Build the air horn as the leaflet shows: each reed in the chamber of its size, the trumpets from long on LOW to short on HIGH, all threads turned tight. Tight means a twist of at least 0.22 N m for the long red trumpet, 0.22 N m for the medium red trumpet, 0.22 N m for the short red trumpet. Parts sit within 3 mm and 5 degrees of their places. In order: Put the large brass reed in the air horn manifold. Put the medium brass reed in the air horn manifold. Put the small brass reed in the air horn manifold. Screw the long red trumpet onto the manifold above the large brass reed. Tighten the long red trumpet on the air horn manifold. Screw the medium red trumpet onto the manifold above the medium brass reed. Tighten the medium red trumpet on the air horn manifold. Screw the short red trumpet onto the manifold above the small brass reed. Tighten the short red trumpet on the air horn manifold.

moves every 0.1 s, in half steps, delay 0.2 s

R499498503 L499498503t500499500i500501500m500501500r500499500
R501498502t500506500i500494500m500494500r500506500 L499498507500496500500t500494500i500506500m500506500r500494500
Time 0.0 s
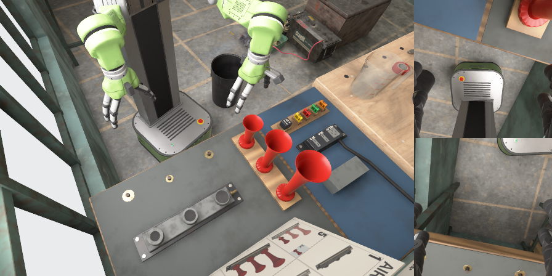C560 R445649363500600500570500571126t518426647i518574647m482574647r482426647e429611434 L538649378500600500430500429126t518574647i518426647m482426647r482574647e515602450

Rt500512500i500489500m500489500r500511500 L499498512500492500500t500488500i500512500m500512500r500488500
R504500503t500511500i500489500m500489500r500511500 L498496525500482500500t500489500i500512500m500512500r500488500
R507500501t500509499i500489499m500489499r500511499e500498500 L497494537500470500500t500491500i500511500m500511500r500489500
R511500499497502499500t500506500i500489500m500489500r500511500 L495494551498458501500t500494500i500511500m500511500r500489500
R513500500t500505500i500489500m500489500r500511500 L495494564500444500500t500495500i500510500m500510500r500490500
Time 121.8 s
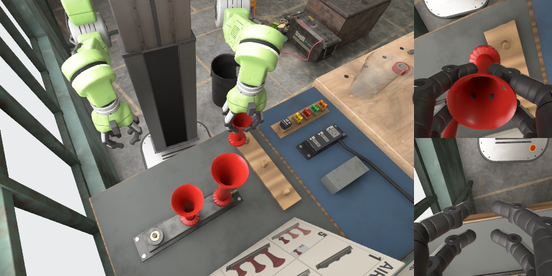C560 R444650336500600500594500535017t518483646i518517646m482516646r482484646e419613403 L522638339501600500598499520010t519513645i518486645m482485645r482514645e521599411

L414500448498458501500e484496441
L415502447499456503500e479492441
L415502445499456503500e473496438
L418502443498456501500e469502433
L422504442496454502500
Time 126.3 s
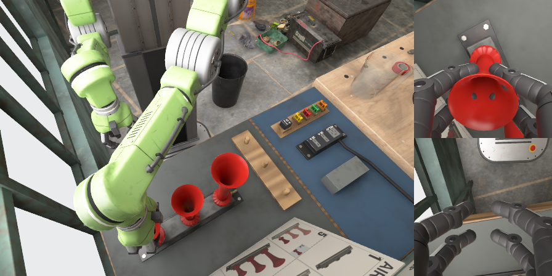C560 R444650335500600500594500535017t518483646i518517646m482516646r482484646e419614403 L469646272501600498496502600010t519514645i518488645m482486645r482515645e496584346

hold
hold
hold
L502500504503524501500
L502500504503550501500
L502500504501576502500
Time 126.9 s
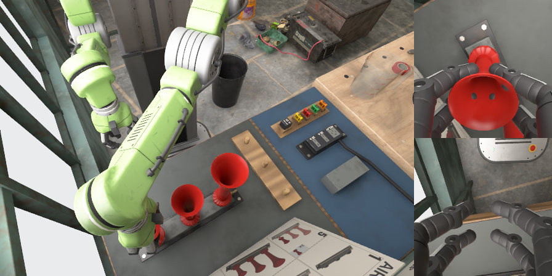C560 R444650335500600500594500535017t518483646i518517646m482516646r482484646e419614403 L469647272501600499498501600010t519513645i518488645m482486645r482515645e496583345

L502500504501598502500e501488497
L502500504503608501500
L502500504503610501500
L502500504500612500500
L502500504500612500500
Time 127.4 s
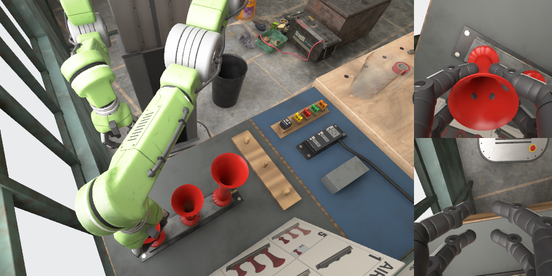C560 R444650335500600500594500535017t518483646i518517646m482516646r482484646e419613403 L469647272500600500571500571010t519514645i518488645m482486645r482515645e496580345

L502500504502610499500e498482496
L501500502502610499500
L501500502500612500500
L501500502500612500500
L501500502499612498500
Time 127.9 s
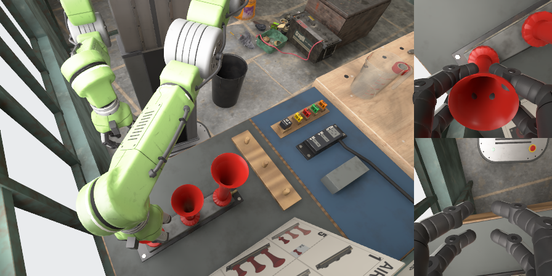C560 R444650336500600500594500535017t518483646i518517646m482516646r482484646e419613403 L469647272499600500597501477010t519513645i518488645m482486645r482515645e496578345

L501500502499610498500
L501500502499610498500
L501500502499610498500
L501500502499612498500e497498499
L501500502500612500500
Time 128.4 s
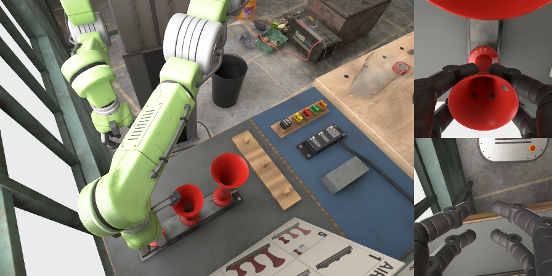C560 R444650335500600500594500535017t518483646i518517646m482516646r482484646e419613403 L469647272499600500531501405010t519513645i518487645m482486645r482515645e496575344

L499500503500610500500
L499500503498610501500e499506503
L499500503498612501500
L499500503498612501500e499504503
L499500503498610501500
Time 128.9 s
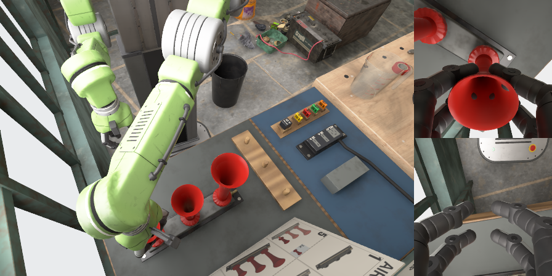C560 R444650335500600500594500535017t518483646i518517646m482516646r482484646e419613403 L469647272499600501435500424010t519513645i518487645m482486645r482515645e496574343

L499500503498610501500
L499500503498612501500e500508504
L500500504498612501500t500492496i500514494m500514494r500485494
L500500504498610501500t500497499i500505498m500505498r500495498
Re502498499 L500500504498602501500t500501500i500499500m500499500r500501500e502508504
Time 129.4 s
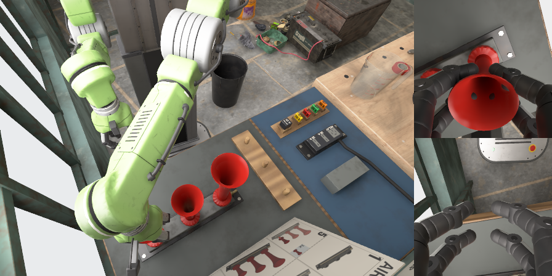C560 R444650335500600500594500535017t518483646i518517646m482516646r482484646e419614403 L469647272500600501401500516010t519513645i518487645m482486645r482515645e495574344

L500500504499566503500i500499500m500499500r500501500
Lt500502500i500499500m500499500r500502500
L502500504500504500500t500503500i500499500m500499500r500502500
L501500502500500500500t499507500i500494500m500494500r500506500
Lt499511501i500489501m500490501r500510501
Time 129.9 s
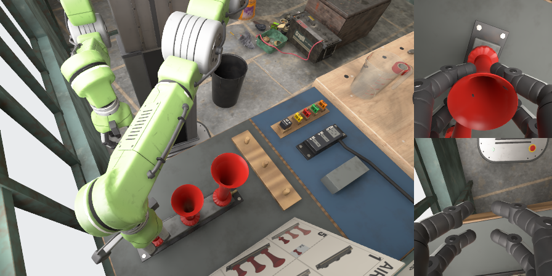C560 R444650335500600500594500535017t518483646i518517646m482516646r482484646e419613403 L469647272500600500427500568015t519515645i518485645m482484645r482517645e495575344

Lt499508501i500488501m500489501r500508501
Li500493501m500493501
Lt500501501i500498501m500498501
hold
L504496503
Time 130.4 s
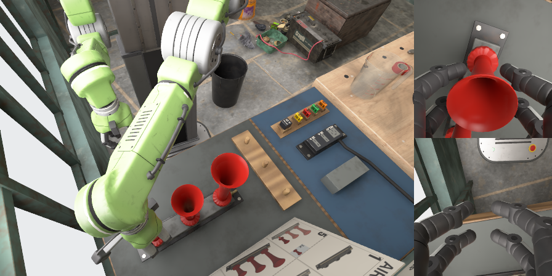C560 R444650335500600500594500535017t518483646i518517646m482516646r482484646e419613403 L469647272500600500427500568036t518526646i518473646m482473646r482526646e495575344

Lm500501500
L502498504
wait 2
L502498504500458500500
L502496504500414500500
L502496504500396500500
